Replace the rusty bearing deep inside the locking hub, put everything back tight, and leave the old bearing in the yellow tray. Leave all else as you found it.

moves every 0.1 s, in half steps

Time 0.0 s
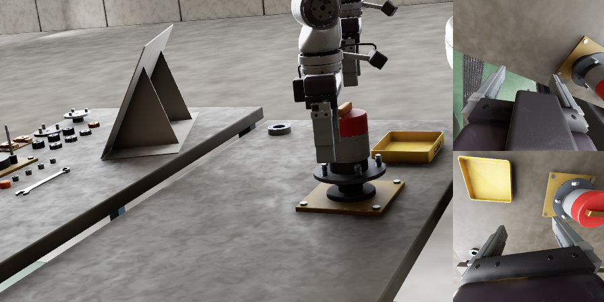C516 R557580638500600500480500402094e590462645 L533589543501600500521500598094e563469550

R501498501 L501498501
B496496495
B487487482
B477478468
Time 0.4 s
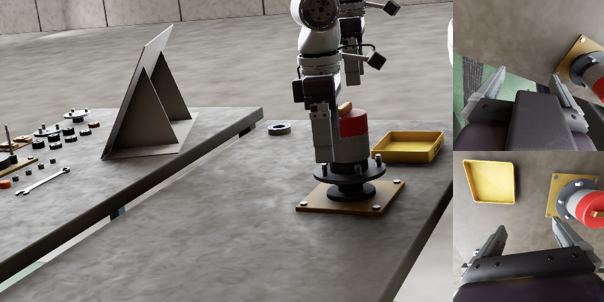C516 R560580642501600501477501403094e594462647 L534590548502600501524499597094e565469553

L512492508 B474475463
B478480470
B490490486
hold
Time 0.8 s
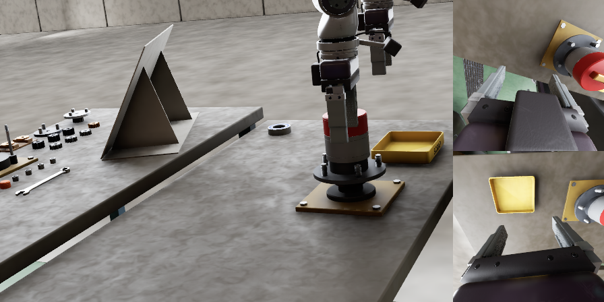C516 R575579655499600499470499405094e608462657 L542588563500600499531501595094e571469565

hold
hold
hold
hold
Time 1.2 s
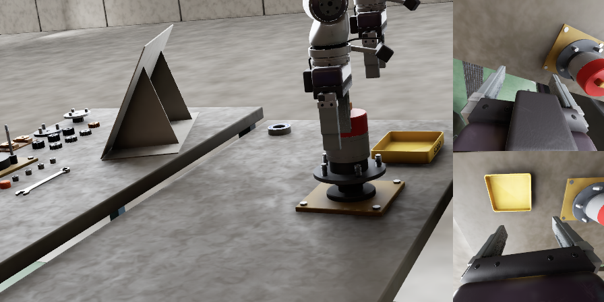C516 R572580653500600500470500404094e607462656 L539589561501600500530500595094e570469564

hold
R501500499
hold
hold
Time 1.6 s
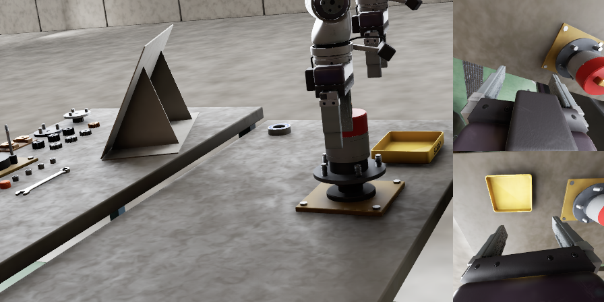C516 R572580653500600500470500404094e607462656 L539589561501600500530500595094e570469564

R501498501500502500466 L503494503
R503500503498510496500 L506478508
R502502504495522490500 L508460518
R498506506490540484500 L508442539
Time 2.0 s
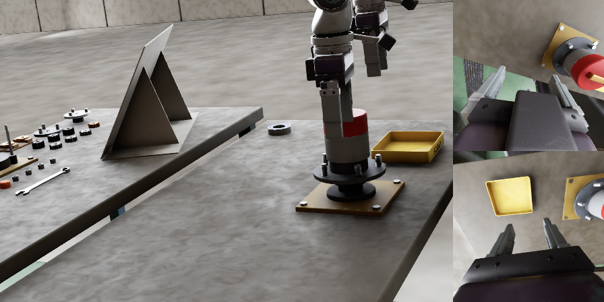C516 R572580653505600498460500408060e605462657 L540584563501600500530500595094e573466566

R493508505489554479500 L511434563
R492510506485562478500 L518450588
R492510503480566477500 L522474605
R490510502476568479500 L524492612501500501500
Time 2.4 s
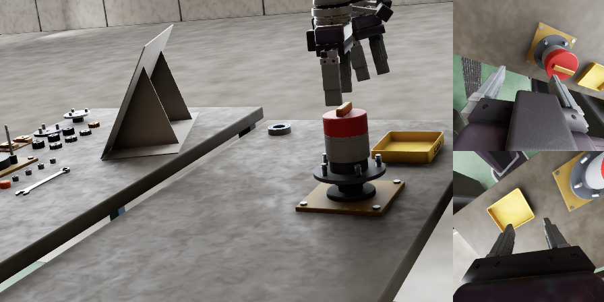C516 R570582654517597481424500435060e598467662 L543575582500600499530501595094e582460574

R486510501475566483500 L522502605
R485508502474566487500 L520510589
R483508501471566490500 L517516571
R482508500468566493500 L510522546503502500500
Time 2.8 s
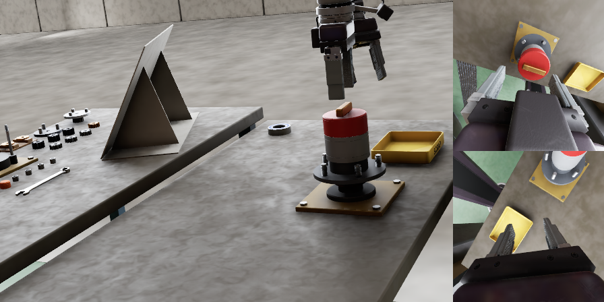C516 R566585654510589455402500478060e594473672 L547578599500600499530501595094e583461584

R480508501470564498500 L507524525
R480504504473558500500
R483504504477550501500 L503504503
R487502502485536502500
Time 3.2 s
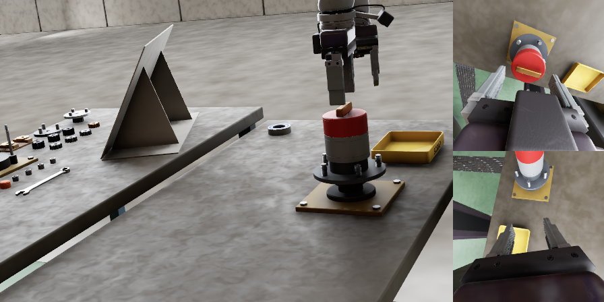C516 R563586655492580440401500514060e595477680 L547580601500600500531500595094e581463586

R492502501490526502500
hold
R501500499499504501500
hold
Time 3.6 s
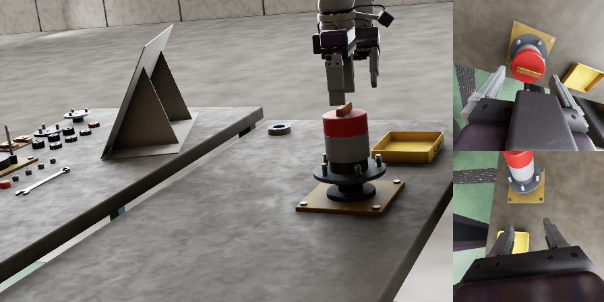C516 R561586655484577438403500526060e595478682 L547581601500600500531500595094e581463586

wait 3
L501498499
R504496498 L503498497
hold
hold
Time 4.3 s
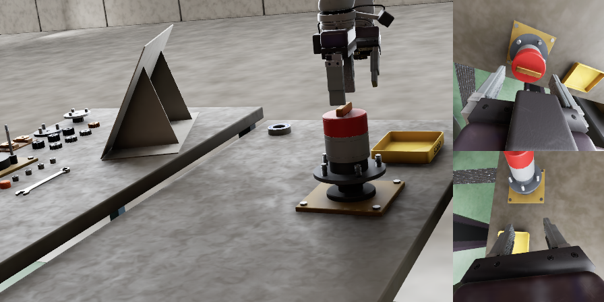C516 R562586655484577438403500525060e595478682 L547580600500600500531500595094e581463586

hold
L503512500
L504530498
L504546498
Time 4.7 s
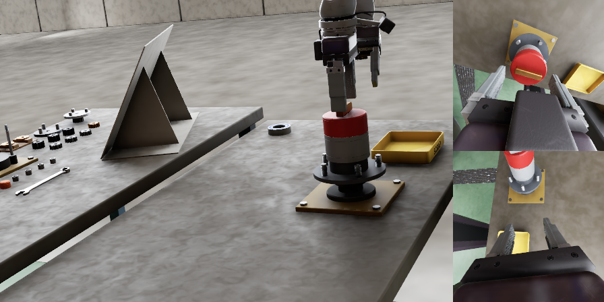C516 R562586655484577438403500525060e595478682 L547585600500600500531500595094e579465587

L501550499
L501542499
L503530497
L503514500
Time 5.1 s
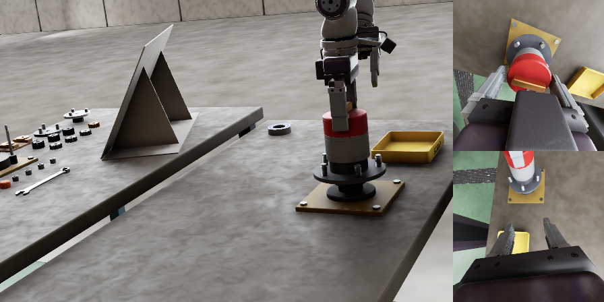C516 R562586655484577438403500525060e595478682 L547593600500600500531500595094e573471589

L503502500
hold
L501498499500500500478
hold
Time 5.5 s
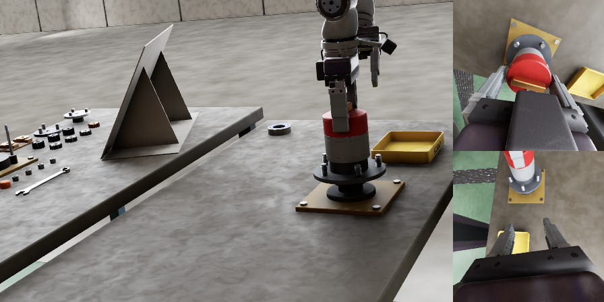C516 R562586655484577438403500525060e595478682 L547593600500600500531500595083e573471590

hold
hold
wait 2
L501496499
L501490499
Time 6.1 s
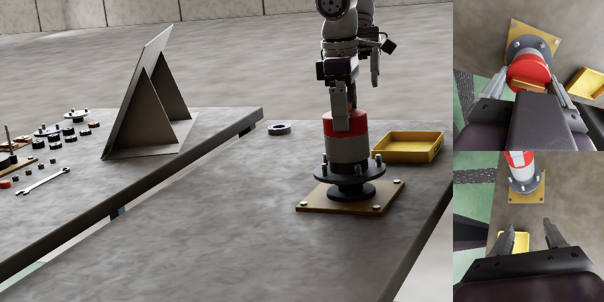C516 R562586655484577438403500525060e595478682 L547593600500600500531500595083e573471590

R501498499 L503464500
L503440500
L504444498
L504470498
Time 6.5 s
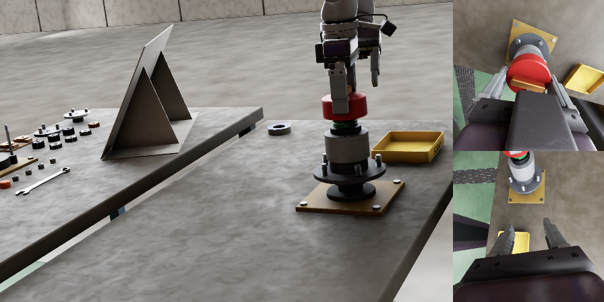C516 R562586655484577438403500525060e595477682 L548584600500600500531500595083e578466587

hold
hold
hold
hold
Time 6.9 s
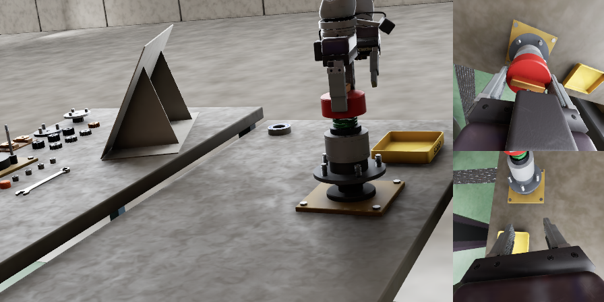C516 R561586655484577438403500525060e595478682 L547584600500600500531500595083e579465587

hold
hold
L489490501
L473484503
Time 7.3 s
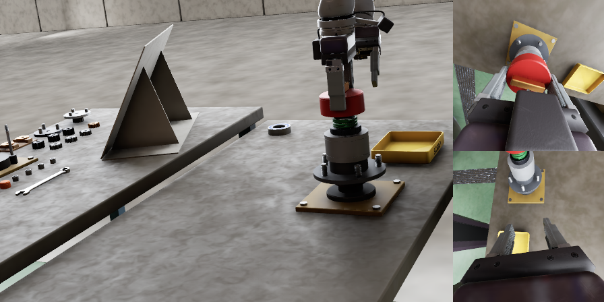C516 R562586655484577438403500525060e595478682 L547583600500600500531500595083e579465587

L448488507
L426498512
L409510513
L403520513
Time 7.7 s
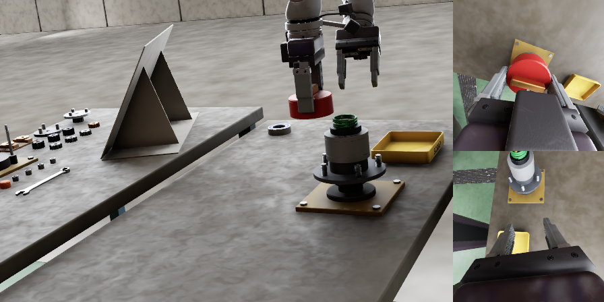C516 R562586655484577438403500525060e595478682 L530584603501600500531500595083e571470588

L407536514
L416552514
L433570510
L447584506
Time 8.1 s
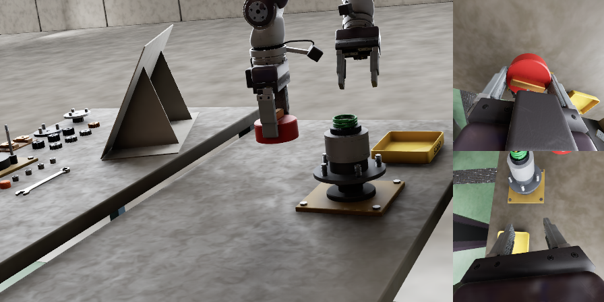C516 R562586655484577438403500525060e595477682 L513596605501600500531500595083e558484590

L463594505
L475598504
L487594502
L494586500
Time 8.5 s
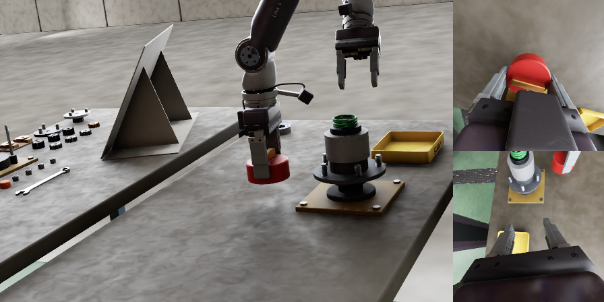C516 R562586655484577438403500525060e596477682 L508616606501600500531500595083e550502593

L499570499
L500550500
L503534500
L503524500
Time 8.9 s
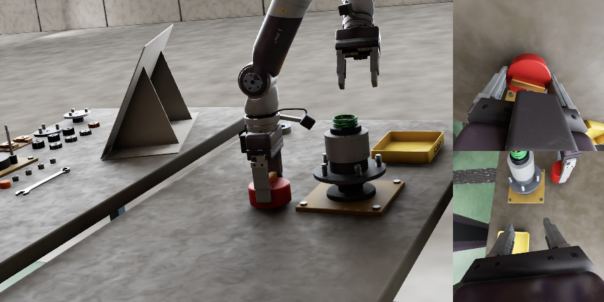C516 R562586655484577438403500525060e596477682 L508626606500600500531500595083e548512593

hold
L503502500
hold
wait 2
L501500499500500500511
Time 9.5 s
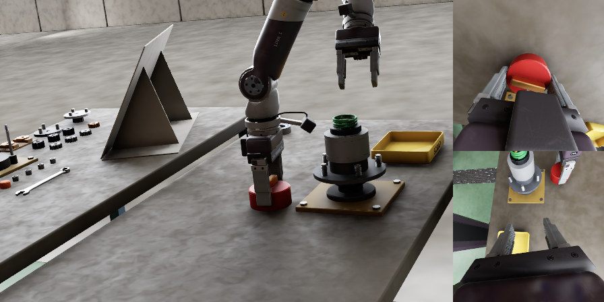C516 R562586655484577438403500525060e596477682 L508628606500600500531500595083e547513594

hold
L501498499
L503482500
L503462500
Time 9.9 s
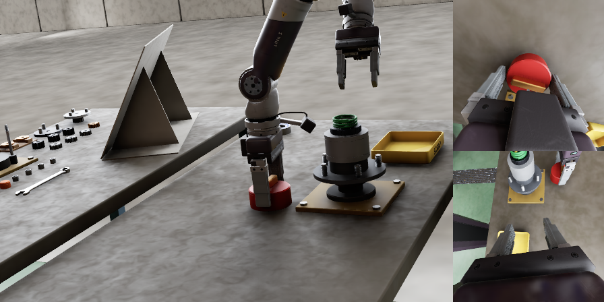C516 R562586655484577438403500525060e595477682 L508627606500600500531500595094e548513593

L503434500
L503412500
L510400498
L521398497
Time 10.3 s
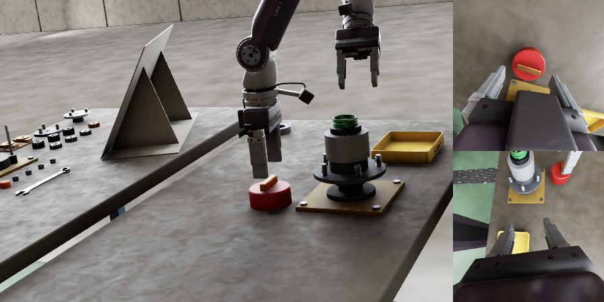C516 R562586655484577438403500525060e595478682 L508613606499600500531500595094e551499592

L538400493
L553408491500500500480
L572424489
L586442488
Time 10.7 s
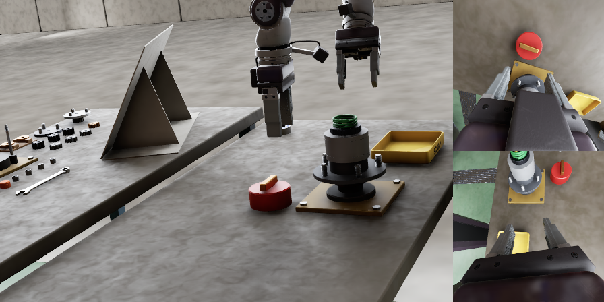C516 R562586655484577438403500525060e595478682 L518592605498600500531500595074e561481590

L598458485
L605472484
L602486484
L595500486
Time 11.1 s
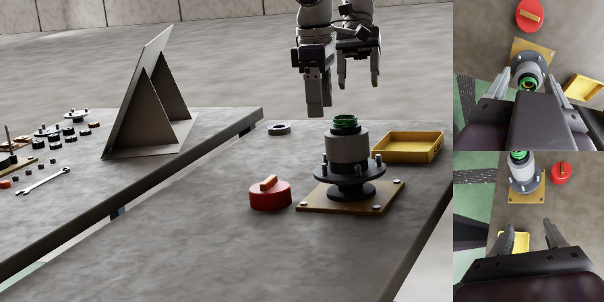C516 R562586655484577438403500525060e595478682 L536586602498600500531500595074e574469588

L565526490
L534548495
L513550498500500497500
L504536498
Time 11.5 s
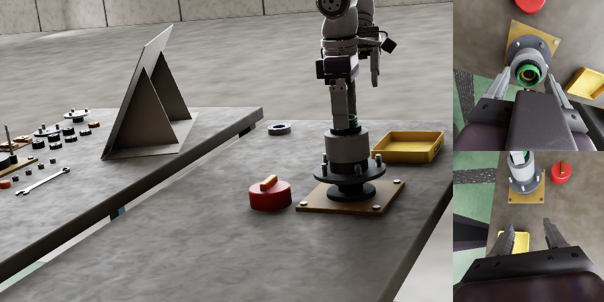C516 R562586655484577438403500525060e595478682 L547594600500600500531500595074e573472590

L503516497
L504504498
L503498500
L503498500500500500472
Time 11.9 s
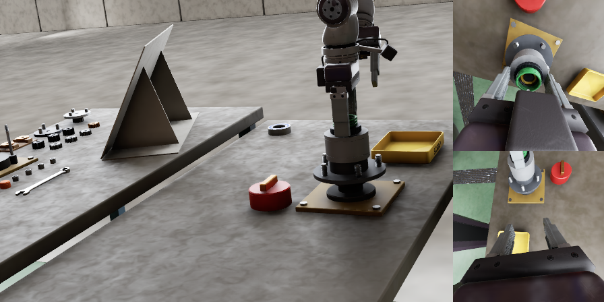C516 R562586655484577438403500525060e595478682 L548596600500600500531500595074e572474590

hold
hold
hold
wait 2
L500494500
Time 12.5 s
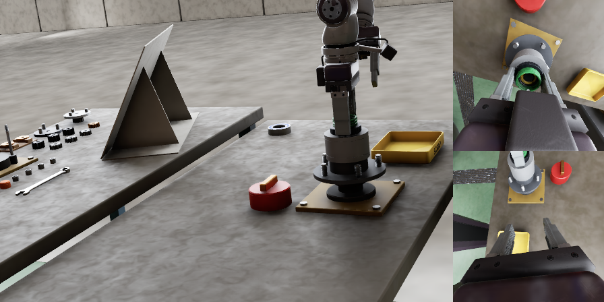C516 R562586655484577438403500525060e595478682 L548596600500600500531500595057e572474590

L500488500
L501472499
L501462490
L498464460
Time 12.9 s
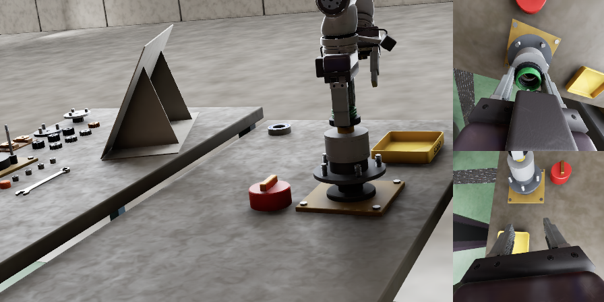C516 R562586655484577438403500525060e595478682 L547590599500600500531500595057e574470588

L491474428
L490490406
L489506394
L489518392
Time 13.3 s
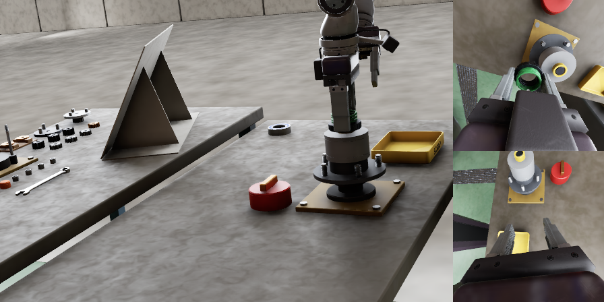C516 R562586655484577438403500525060e595478682 L545590580500600501531499595057e574468577

L491524396
L492532397
L491538401
L492552410
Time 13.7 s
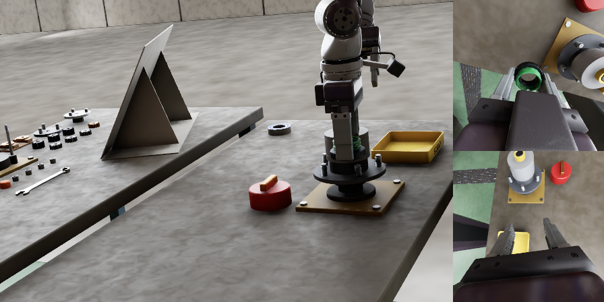C516 R562586655484577438403500525060e595478682 L542597559500600501531499595057e568473564

L494564420
L495580434
L495588448
L499588467e457580467
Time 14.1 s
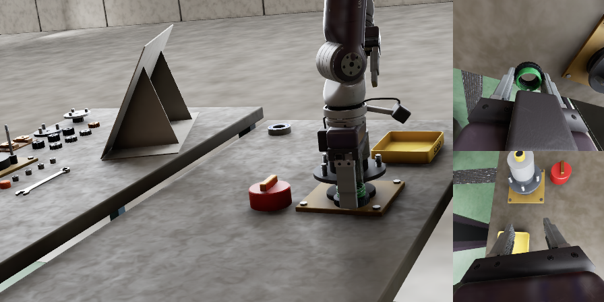C516 R561586655484577438403500525060e595478682 L541614547501600501531499595057e560487553

L500582482e462576477
L501568493
L501550499499500501500
L501534501
